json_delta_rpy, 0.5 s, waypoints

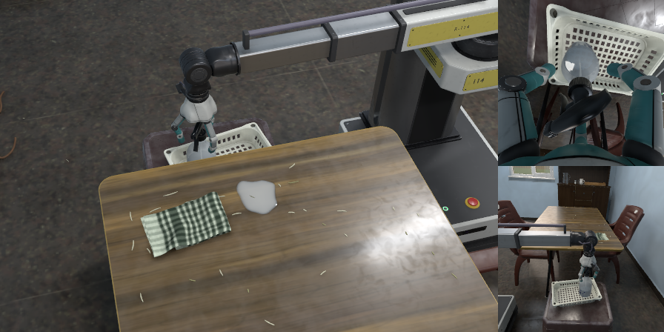R 85 -824 659, 0 1 -100, 16 99 1, 87, tips 0 -51 147, 45 26 147, -45 26 146. Camera 1355 -1041 1935, -65 18 -73, 26 97 1

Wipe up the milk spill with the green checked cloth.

{"arm": {"position": {"x": 0.0, "y": 0.4, "z": 124.7}, "thumb": {"thumb_x": 0.0, "thumb_y": 0.3, "thumb_z": 0.0}, "index": {"index_x": 0.2, "index_y": 0.4, "index_z": -0.1}, "middle": {"middle_x": -0.3, "middle_y": 0.3, "middle_z": 0.0}}}
